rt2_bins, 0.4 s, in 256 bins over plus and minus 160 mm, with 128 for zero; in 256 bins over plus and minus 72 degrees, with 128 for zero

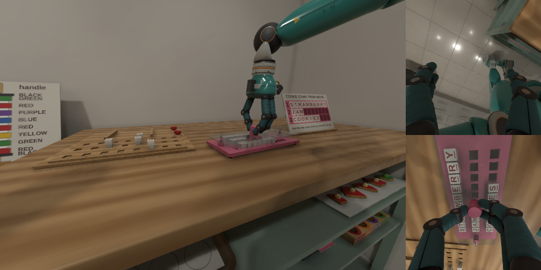R 334 -470 56, 5 3 -100, -94 34 -4, 16, tips 0 -17 145, 12 16 146, -12 16 147. L 289 332 258, 0 0 -100, 0 -100 0, 126, tips 0 75 145, 12 -74 147, -12 -74 147. Base. Head -46 14. Camera 163 -67 134, 68 -70 -24, -72 -70 0

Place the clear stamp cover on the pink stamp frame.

0 128 128 127 128 128 128 211 128 109 135 128 143 134 128 144 134 128 128 128 128 128 128 0 128 128 128 128 128 128 128 128 128 128 128 128 128 128
